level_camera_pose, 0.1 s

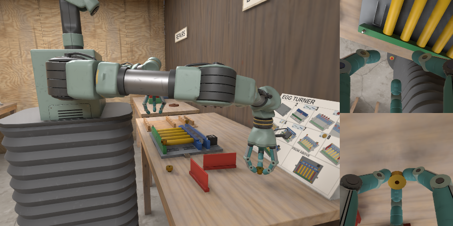R 303 345 669, 0 100 0, -42 0 -91, 21, tips 0 -17 146, 17 10 146, -16 10 146. L -88 223 1119, 0 100 0, 90 0 -44, 54, tips 0 35 147, 31 -18 147, -31 -18 147. Base. Camera 387, 0 21 98, 100 2 0
R576586417500600500458500409021t500500500i500500500m500500500 L478556530500600500590500456054t500500500i500500500m500500500 B500500500

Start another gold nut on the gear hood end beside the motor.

R575580431500600500502500400006t500511495i486492493m512493493 Li499500499
